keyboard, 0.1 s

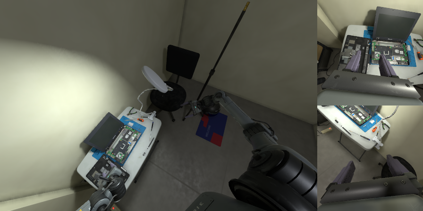R 216 774 418, -70 71 3, -32 -35 88, 94. L -313 776 -2, -57 74 36, 54 1 84, 54. Base. Camera 1035, 0 85 52, 100 0 0

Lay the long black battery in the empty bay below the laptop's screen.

R> f8 L> f8
